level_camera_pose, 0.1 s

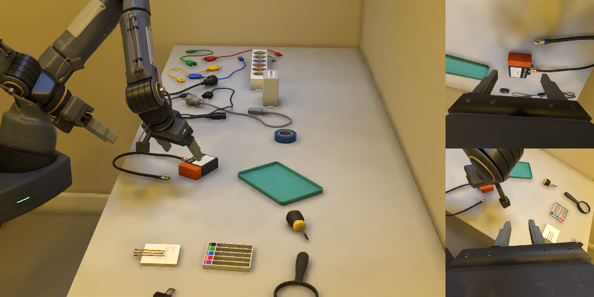R -246 605 1436, 71 67 20, 48 -26 -84, 35. L -98 728 1634, 34 81 48, -82 0 57, 88. Camera 809, 0 40 91, 100 0 0
R438651609571567520548474416035 L475682659534581548418500557088

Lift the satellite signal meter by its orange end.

R439651609 L477688660534581548418500557085
